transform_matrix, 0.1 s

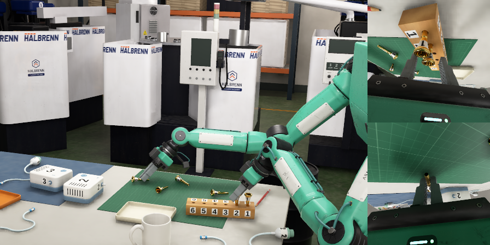R 855 -215 21, 63 31 -72, -44 90 1, 8. L 505 21 73, 54 -23 -81, 39 92 0, 42. Base. Camera 528 1440 647, 11 -97 -24, -99 -12 3
right matrix: -0.645 -0.439 0.626 0.855 -0.309 0.899 0.311 -0.215 -0.699 0.007 -0.715 0.021; gripper: 0.008
left matrix: -0.750 0.388 0.536 0.505 0.315 0.922 -0.227 0.021 -0.582 -0.001 -0.813 0.073; gripper: 0.042
base: 0.000 0.000 0.000

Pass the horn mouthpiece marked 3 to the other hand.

right matrix: -0.644 -0.439 0.627 0.855 -0.309 0.899 0.312 -0.215 -0.700 0.007 -0.714 0.036; gripper: 0.000
left matrix: -0.750 0.388 0.536 0.505 0.315 0.922 -0.227 0.021 -0.582 -0.002 -0.813 0.074
